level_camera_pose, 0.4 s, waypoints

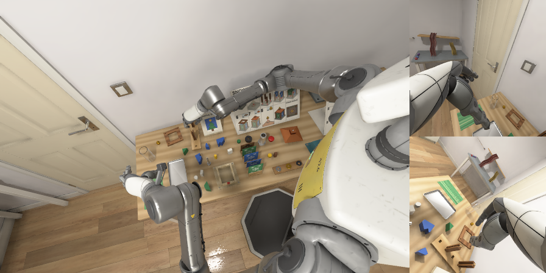R -187 791 540, -19 96 22, -92 -10 -38, 17, tips 15 27 134, 17 74 136, 6 47 80, -11 43 71. L -308 595 231, -12 72 68, 99 11 5, 104, tips 9 10 133, 25 -112 135, 7 -113 135, -11 -113 131. Base. Camera 1853, -13 86 50, 99 15 0
R453698385481596522408490462017t500500500i500500500m500500500r500500500 L423649308488572568599511505104t500500500i500500500m500500500r500500500 B500500500

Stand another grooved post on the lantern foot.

R451704395490598516401489505016r500500499
